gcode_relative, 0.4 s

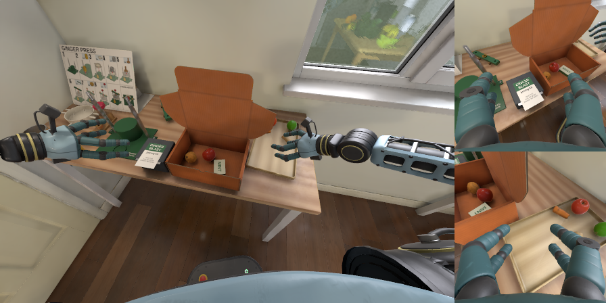R 473 -266 128, 63 46 -63, 60 -80 2, 61, tips 19 -39 131, 19 38 131, -19 39 131, -19 -39 131. L 485 270 236, 58 -64 -50, -74 -67 0, 112, tips 19 66 131, 19 -66 131, -19 -66 131, -19 66 131. Base. Camera 127 -10 566, 62 -9 -78, -15 -99 0

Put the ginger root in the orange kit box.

T1 G91 G1 X61.9 Y-62.0 Z-28.9 A1.2 B-1.1 C-8.6 S61.9
